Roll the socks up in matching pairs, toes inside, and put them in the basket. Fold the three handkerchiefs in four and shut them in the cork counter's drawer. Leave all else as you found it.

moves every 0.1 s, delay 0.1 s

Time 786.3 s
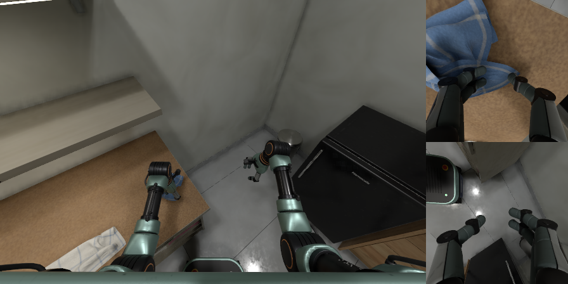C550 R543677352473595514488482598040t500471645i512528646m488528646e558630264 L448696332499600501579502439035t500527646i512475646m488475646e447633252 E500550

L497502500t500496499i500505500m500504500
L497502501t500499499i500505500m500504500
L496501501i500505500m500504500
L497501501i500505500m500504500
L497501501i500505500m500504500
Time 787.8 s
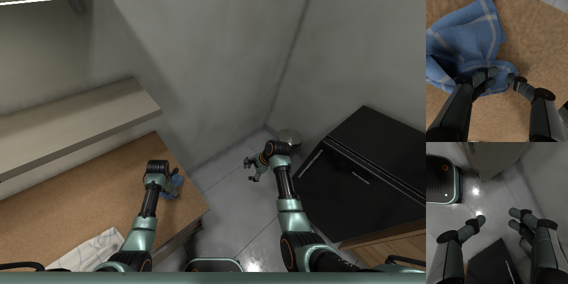C550 R543677352473595514488482598040t500471645i512528646m488528646e558630264 L445696334499600501579502439016t500527646i512496647m488492646e445633254 E500550

Lm500505500
Lm500505500
Lm500505500
Lt500496499i500503499m500502499
L500500498t500486496i500510495m500509496
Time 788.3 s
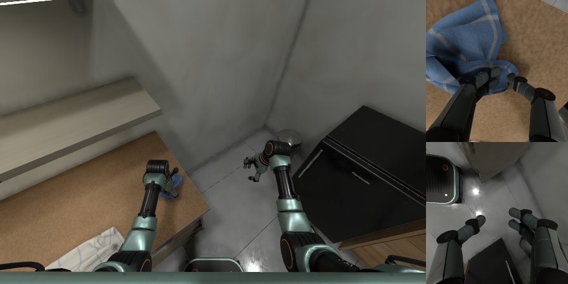C550 R543677352473595514488482598040t500471645i512528646m488528646e558630264 L445696334499600501579502439011t500526646i512499647m488497647e444633254 E500550

Lt500477492i500516491m500515492
L500499499t500477490i500517490m500517491
L500498499t500480491m500515492
hold
hold
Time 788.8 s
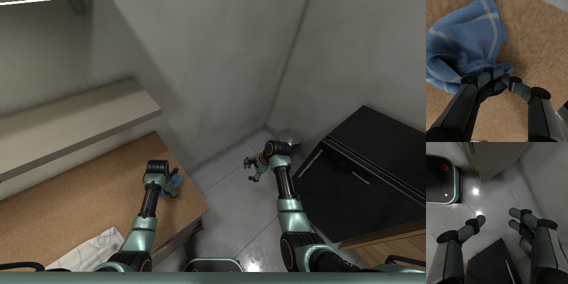C550 R543677352473595514488482598040t500471645i512528646m488528646e558630264 L445695334499600501579502439000t500516643i512504645m488509641e445633254 E500550

L500498499t500481491
hold
hold
hold
L499495498501504501500
L498491497503508503500
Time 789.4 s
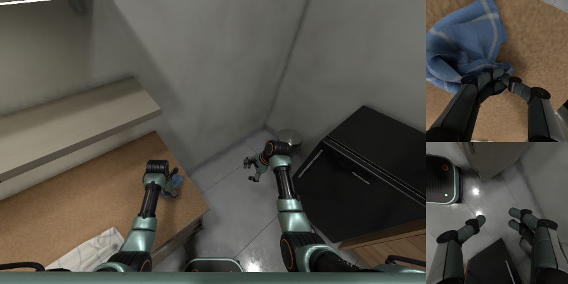C550 R543677352473595514488482598040t500471645i512528646m488528646e558630264 L445695334499600501579502438000t500516643i512504645m488509641e445633253 E500550

L498489497504509504500
L498490497504509504500
L498490496504510504500
L497490496504510504500
L497489496504509504500
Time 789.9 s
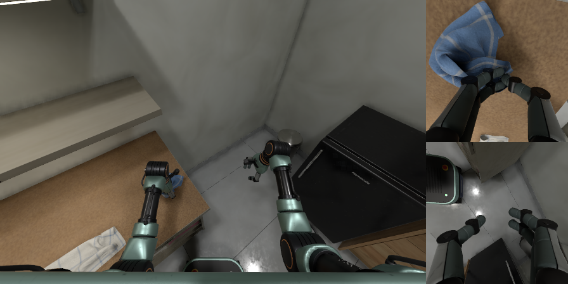C550 R543677352473595514488482598040t500471645i512528646m488528646e558630264 L444691333493599508568510427000t500516643i512504645m488509641e447633249 E500550

L497490497504509504500
L495492495506512504500
L492494494508515503500
L490496493508516502500
L490496494508516502500
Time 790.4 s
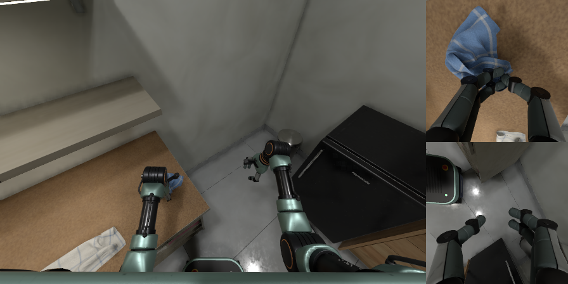C550 R543677352473595514488482598040t500471645i512528646m488528646e558630264 L441686331490597522548524415000t500516643i512504645m488509641e447634237 E500550

L490497494509515503500
L490497494509516503500
L491496494509516502500
L491496494509515502500
L490496493509515502500
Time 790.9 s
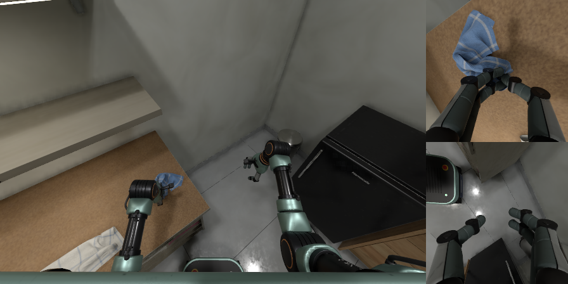C550 R543677352473595514488482598040t500471645i512528646m488528646e558630264 L436684329494593537524538410000t500515643i512504645m488509641e440633228 E500550

L490496494509516503500
L490496494508516503500
L490497494508516502500
L489498495509515499500
L488499495510515497500
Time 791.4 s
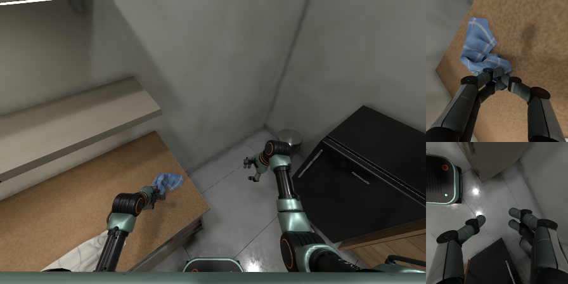C550 R543677352473595514488482598040t500471645i512528646m488528646e558630265 L431683327504585553494553415000t500515643i512504645m488509641e420629216 E500550

L486500495510515496500
L486501495510515496500
L487500496510515496500
L487500496510515495500
L487499496509514495500
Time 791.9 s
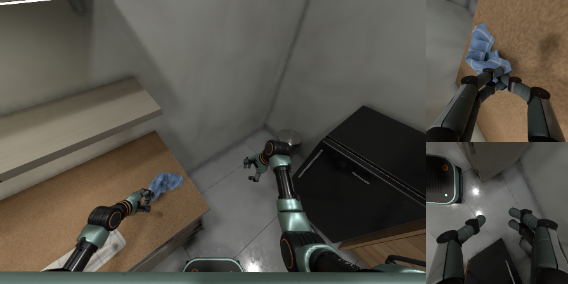C550 R543677352474595514488482598040t500471645i512528646m488528646e559630265 L425683325523575562478566429000t500515643i512503645m488509641e401620212 E500550

L487500496509513496500
L489500496509513497500
L489500496508513497500
L489499496508513496500
L489499497509514496500
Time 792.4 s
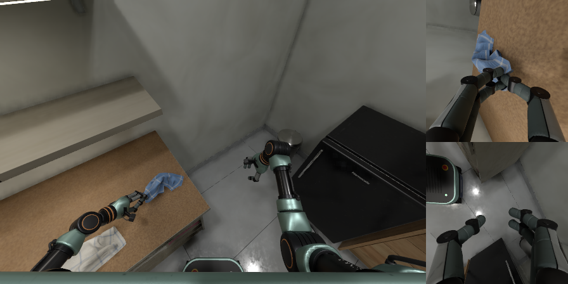C550 R543677352474595514488482598040t500471645i512528646m488528646e559630265 L418683324546561564467579448000t500515643i512503645m488509641e387611215 E500550

L490499498509512496500
L495498499506507498500
hold
hold
hold
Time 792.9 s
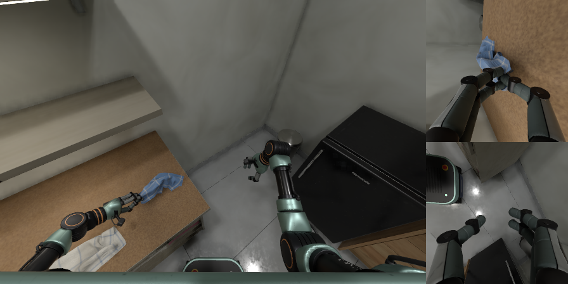C550 R543677352474595514488482598040t500471645i512528646m488528646e559630264 L415683323557553563465585460000t500515643i512503645m488509641e386611218 E500550

hold
L501498499
L502498500
hold
hold
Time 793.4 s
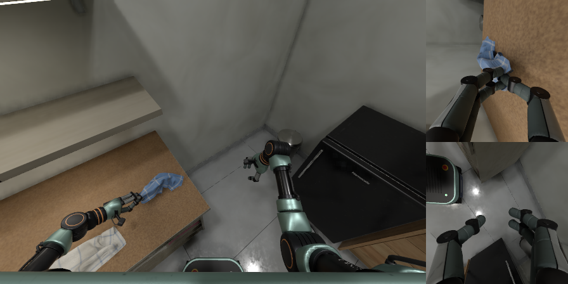C550 R543677352474595514488482598040t500471645i512528646m488528646e559630265 L416683323557553563464585460000t500515643i512503645m488509641e386610218 E500550

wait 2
L501499499 B500500501
L502499500 B500500502
L504499501500501500500 B500500504
L505499503 B500500505
L505499503500502500500 B500500507
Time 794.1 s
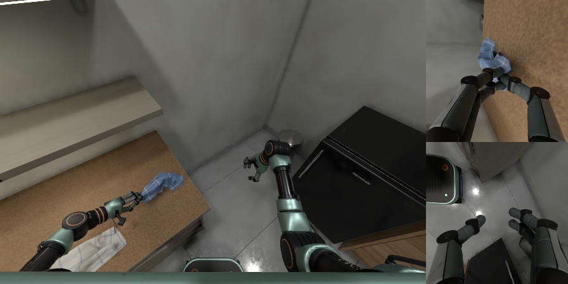C550 R543677352474595514488482598040t500471645i512528646m488528646e558630265 L417683324557553563464585461000t500515643i512503645m488509641e387612218 E500550

L506499503 B500500508
L507499504500502500500 B500500509
L508499505500502500500 B500500510
L508499506500502500500 B500500511
L509499506500503500500 B500500512
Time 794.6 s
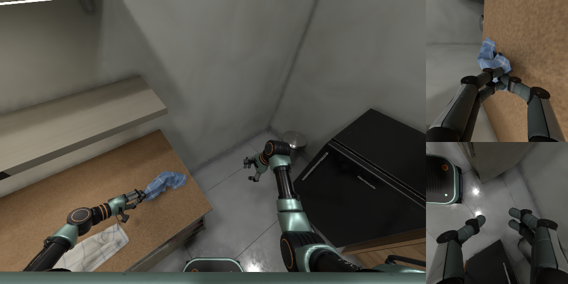C550 R543677352474595514488482598040t500471645i512528646m488528646e558630265 L420683326559553561463585462000t500515643i512503645m488509641e390615220 E500550

L511498507500503500500 B500500513
L512499507500503500500 B500500515
L512499507501503500500 B500500516
L513499507500503500500 B500500517
L514498508500503500500 B500500518
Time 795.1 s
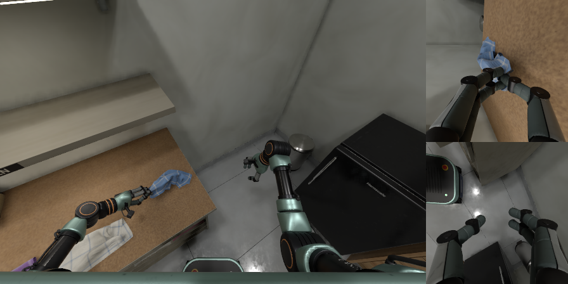C550 R543677352474595514488482598040t500471645i512528646m488528646e558630265 L425683330562553558461585464000t500515643i512503645m488509641e394619224 E500550

L515499509500504500500 B500500519
L516499509500504500500 B500500520
L517499510500504500500 B500500521
L517499509500504500500 B500500521
L517499509500505500500 B500500522
